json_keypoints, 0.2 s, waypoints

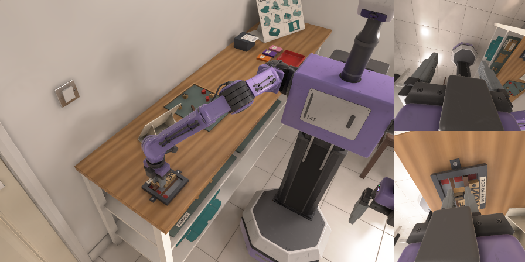R 544 -472 69, -1 0 -100, -2 -100 0, 24. L 574 191 469, 0 0 -100, 0 -100 0, 94. Base. Camera 1018 36 1033, -58 -40 -71, -57 82 0
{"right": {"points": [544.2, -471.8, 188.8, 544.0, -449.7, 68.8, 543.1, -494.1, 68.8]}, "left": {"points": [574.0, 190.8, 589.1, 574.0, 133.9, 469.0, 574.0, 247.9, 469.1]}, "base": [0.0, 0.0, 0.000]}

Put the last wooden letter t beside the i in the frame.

{"right": {"points": [544.8, -471.4, 187.6, 544.8, -451.7, 67.6, 544.1, -491.1, 67.6]}, "left": {"points": [573.2, 191.3, 589.2, 573.2, 134.3, 469.2, 573.3, 248.3, 469.3]}}
